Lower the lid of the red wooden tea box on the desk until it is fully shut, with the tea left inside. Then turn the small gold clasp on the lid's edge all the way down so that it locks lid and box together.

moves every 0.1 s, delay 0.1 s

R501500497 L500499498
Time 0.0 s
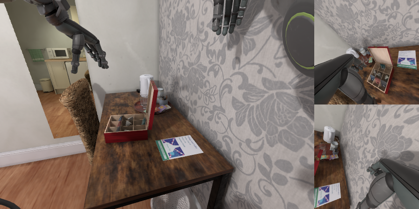C523 R547487372500600500549500587114t518487647i525624648m505625649r485625645l467623622e554493292 L434519386500600500452500413114t518513647i525376648m505376649r485375645l467377622e374487296

L500500498501502498500t500497501i500504501m500504500r500504500l500503501
L500502499503504495500t500493501i500507501m500507500r500507500l500505503
L501504501505507491500t500490501i500509500m500510500r500510500l500507504
L503507503506510489500t500490500i500509500m500510500r500510500
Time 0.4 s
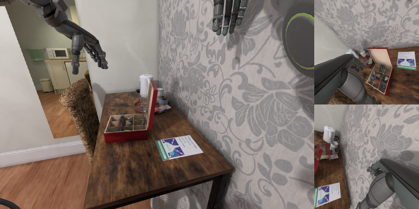C523 R547487372500600500549500587114t518487647i525624648m505625649r485625645l467623622e554493292 L434519386503600502449503414107t518507648i525382650m505381649r485381645l466381624e371489297

L506509506506511489500t500490500i500509500m500511500r500510500l501506503
L509509507506511491500t500490500i500510500m500511500r500510500l500506502
L511508508505510493500t500489500i500511500m500511500r500510500l500507503e487560542
L514508510505510494500t500489500i500511500m500510500r500511500l500508502e496562550
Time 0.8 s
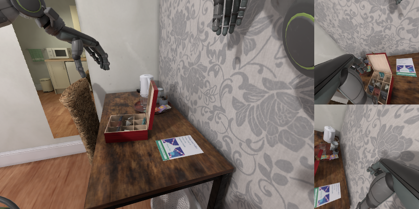C524 R547487372500600500548500587114t518487647i525624648m505625649r485625645l467623622e554493292 L437522389516598508440516421081t518494648i525395649m505395649r485394645l467390628e362509307

R501499497 L518510514505511494500i500504500m500505500r500505500l500508501e505562554
L521511517505512495500t500498500i500504500m500504500r500504500e515561558
L525510518504511497500t500502500i500500499m500501500l500504500e525558561
L527508519504511498500t500493499i500505499m500503499e533553561
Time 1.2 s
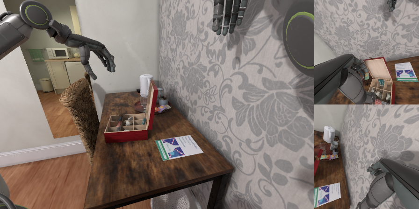C524 R547487372500600500549500587114t518487647i525624648m505625649r485625645l467623622e554493291 L443526394524596511432525431065t518486648i525403649m505403649r485402645l467399630e361528324

L532506520503510500500t500500499i500501500m500501500l500501500e544548562
L536506522503510501500t500498500i500502501m500501500
L541505525502510502500t500502500i500499500m500499500
L546505527502510503500i500499500
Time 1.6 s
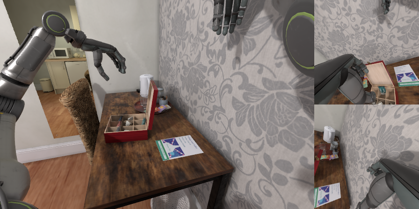C524 R547487372500600500549500587114t518487647i525624648m505625649r485625645l467623622e554493291 L454528402526596512425527440061t518484648i525406649m505405649r485403645l467401630e374545344

L551505529501510504500
L555504530501511505500
L559505530500510507500
L561505529500510508500
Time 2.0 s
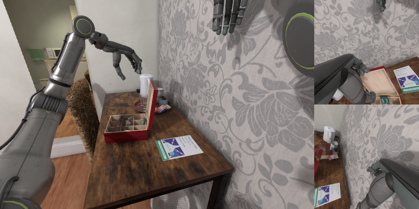C524 R547487372500600500549500587114t518487647i525624648m505625649r485625645l467623622e554493291 L470530412523597509417524450062t518484648i525404649m505404649r485403645l467401630e399553362

L560506526500508509500
L555507523500507509500
L546506518500505508500
L535505513500504506500
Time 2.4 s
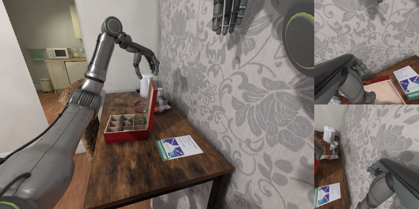C524 R547487372500600500549500587114t518487647i525624648m505625649r485625645l467623622e554493291 L489533421514599505410515458062t518484648i525404649m505404649r485403645l467401630e428552372

L524504509500502505500
L514503505
L508501503501501502500
hold
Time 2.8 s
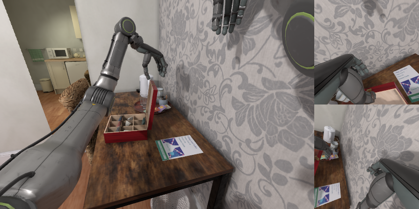C524 R547487372500600500549500587114t518487647i525624648m505625649r485625645l467623622e553493291 L497535425509600504408510461062t518484648i525404649m505404649r485403645l467401630e442550373

L502499499
hold
hold
hold
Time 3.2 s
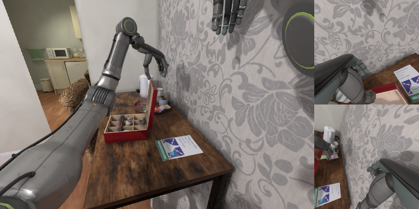C524 R547487372500600500548500587114t518487647i525624648m505625649r485625645l467623622e554493291 L498535425508600505408509462062t518484648i525404649m505404649r485403645l467401630e443550373

hold
hold
L500497497
hold
L500497497
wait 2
L499509498499500501500
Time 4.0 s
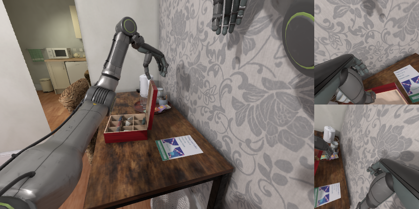C524 R547487372500600500548500587114t518487647i525624648m505625649r485625645l467623622e554493291 L498535425508600505408510462062t518484648i525404649m505404649r485403645l467401630e443550373

L497521497497500502500t500498500i500502500m500501500r500502500l500502500
L496531497496501502500t500495500i500505500m500505500r500505500l500505500
L494534498496502501500i500505500m500508500r500508500l500508500
L491529497497502501500t500496500i500505500m500504500r500505500l500505500
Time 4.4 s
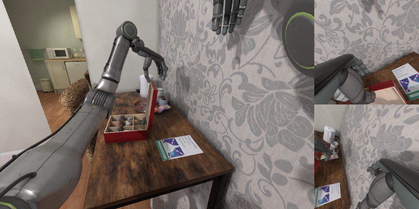C524 R547487372500600500548500587114t518487647i525624648m505625649r485625645l467623622e554493291 L497540425507600503408507462059t518483648i525407649m505406649r485405645l467403630e441554373

L486523496497503500500t500496500i500505500m500504500r500505500l500505500
L478512494499503498500i500505500m500504500
L470505493502504495500t500497500r500503500
L461501492505504492500t499500500i500501500m500499500r500501500
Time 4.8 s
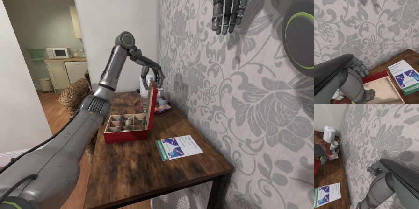C524 R547487372500600500548500587114t518487647i525624648m505625649r485625645l467623622e554493291 L493549424507600499407506464047t518477648i525413649m505413649r485412645l467411630e435560373

L454502490506504490500t500490499i500505499m500501500r500501500
L449505488506504489500t501479496i500511498m500505499r500503499
L445510488506503489500t502476494i500512497m500507498
L444516488505503489500t501490497i500505499m500503499r500501500
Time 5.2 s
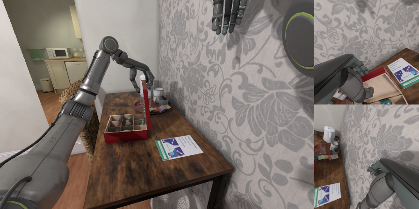C524 R547487372500600500548500587114t518487647i525624648m505625649r485625645l467623622e554493291 L479550421517598505406518470031t518467647i525420648m505415648r485414645l467411630e415564368

L445520489505502489500t499508502i500495501m500499501l500501500
L450524490504502489500t499520504i500487502m500493502r500495501l500498500
L455527491504501490500t499515504i500491502m500496502r500498500l500501500
L460529492504500490500t500509502i500495501m500497501l500499500
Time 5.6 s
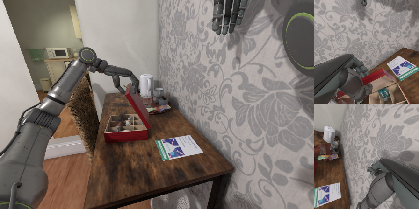C524 R547487372500600500548500587114t518487647i525624648m505625649r485625645l467623622e554493291 L461557418529595511409531474030t518466646i525419648m505416649r485414645l467411630e387567355

L465531493504500491500t500507501i500496500m500496500r500497500l500496500
L468532493504499491500t500502500i500499500m500500499r500499500l500499500
L471535494504500491500t500504500i500497500m500497500r500497500l501497500
L472538494503499490500t500501500i500499500m500499500r500499500l501500500
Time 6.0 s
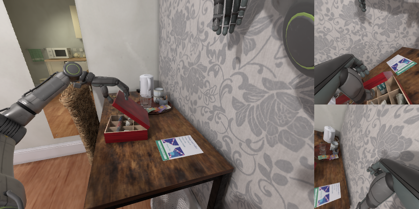C524 R547487372500600500548500587114t518487647i525624648m505625649r485625645l467623622e554493291 L449567417540590516413543476048t518478648i525412649m505412649r485411645l467408630e368565339

L475540495504499490500t500505500i500496500m500496500r500496500l500496500
L479541495504498490500t500508500i500494500m500494500r500494500l500494500
L483539495504498492500t501508499i500494500l500494500
L487536496502498494500
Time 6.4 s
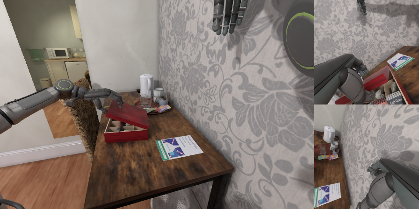C524 R547487372500600500548500587114t518487647i525624648m505625649r485625645l467623622e554493291 L441581416550584521419554478058t518484648i525408649m505408649r485407645l467404630e358562327

L488530496
L488523496501499498500t500499500
L488515496501498499500t500498500
L489509496t500497500
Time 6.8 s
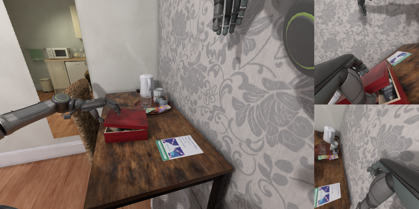C524 R547487372500600500548500587114t518487647i525624648m505625649r485625645l467623622e554493291 L437592415554581523422559477066t518489647i525404649m505405649r485404645l467401630e355566323

L490505496500498500500t500496501
L491504497
L491504497t499498501
L491504497
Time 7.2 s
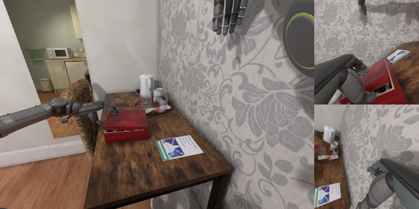C524 R547487372500600500548500587114t518487647i525624648m505625649r485625645l467623622e554493292 L433595415555580525423560476061t519483648i525404649m505405649r485404645l467401630e353565320

L489501498501499501500
L486497499501498501500t499505500
L487488503503495502500
L491482509504493503500t500501499
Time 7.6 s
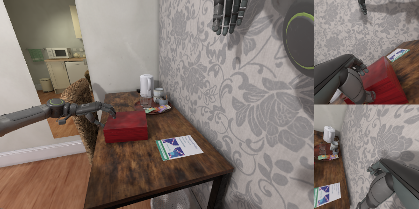C524 R547487372500600500548500587114t518487647i525624648m505625649r485625645l467623622e554493291 L429596415554580526423559475061t518484649i525404649m505405649r485404645l467401630e352562319

L494482513505492504500
L497487516504493504500
L498493514503495503500
L499497511
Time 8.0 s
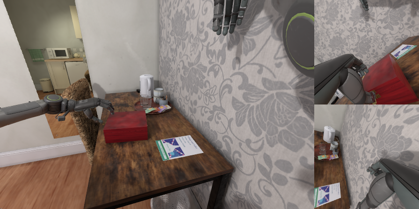C523 R548487372500600500549500587114t518487647i525624648m505625649r485625645l467623622e554493292 L426591420548581534423557472062t518485648i525404649m505405649r485404645l467401630e352555319

L499498506
hold
hold
hold
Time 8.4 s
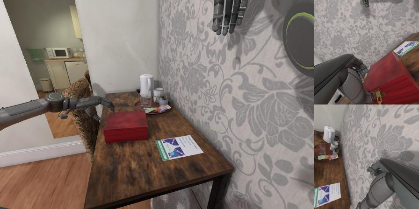C524 R547487372500600500548500587114t518487647i525624648m505625649r485625645l467623622e554493291 L426591423547581536423557471062t518485648i525404649m505405649r485404645l467401630e353559320

hold
L500505498501500500500
L499511498502500500500
L500516497
L500516497
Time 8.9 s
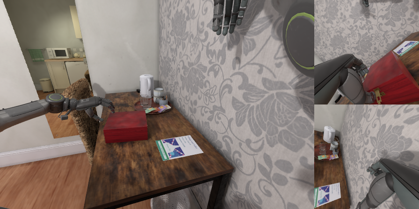C524 R547487372500600500548500587114t518487647i525624648m505625649r485625645l467623622e554493292 L426592423547581536423557471062t518485648i525404649m505405649r485404645l467401630e353560320

L502515498
L504512498
L506509499
L507507499
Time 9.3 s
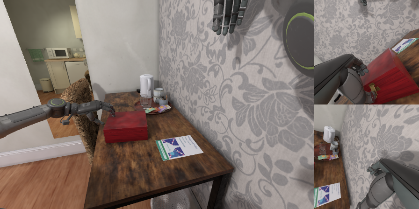C524 R547487372500600500548500587114t518487647i525624648m505625649r485625645l467623622e554493292 L427598423547580537423557472062t518484648i525404649m505405649r485404645l467401630e353566320

L507505499
L507503499
L505501499
L503499498501500500500
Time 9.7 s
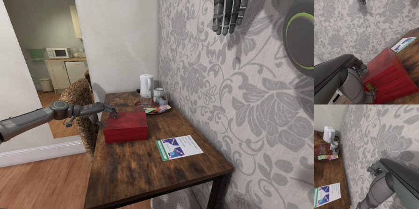C524 R547487372500600500548500587114t518487647i525624648m505625649r485625645l467623622e554493292 L429601423547580537423557472062t518484648i525404649m505405649r485404645l467401630e354570321

L501499498
Lt501499501
hold
Lt501498501
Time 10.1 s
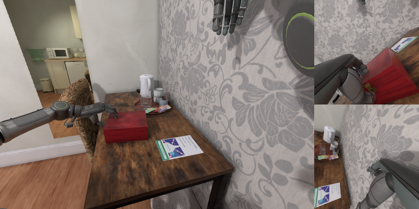C524 R547487372500600500548500587114t518487647i525624648m505625649r485625645l467623622e554493292 L430601424546580537423558472063t517486648i525404649m505405649r485404645l467401630e354570321

L496496498t501502500i500496500m500496500r500496500l500496500
L490492497t501506500i500493500m500492500r500492500l500493500
L485485496t500511500i500490500m500490500r500490500l500491499
L484479495t500511500i500490500m500489500r500489500l500492498
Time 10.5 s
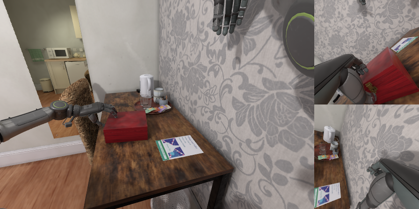C524 R547487372500600500548500587114t518487647i525624648m505625649r485625645l467623622e554493291 L428600423547580537423558472073t518489648i525399649m505399649r485398645l467395630e354569320

L487472496t500511500i500490500m500489500r500489500l500492497
L490466497499500501500t500510500i500490500m500489500r500489500l500491496
L492461499t500510499i500491500m500490500r500490500l500491496
L494458500t500510499i500490499m500490500r500491500l500492496
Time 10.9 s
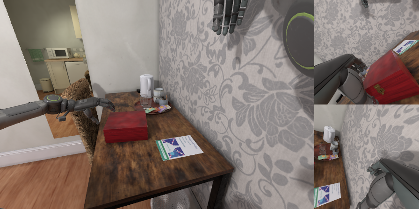C524 R547487372500600500548500587114t518487647i525624648m505625649r485625645l467623622e555493292 L423591423546581537423557472102t518504649i525385649m505384649r485384645l467385626e352558319

L496457501i500493499m500492500r500493500l499494497
L498457501t500504499i500496499
L499459501499501500500
L500464501
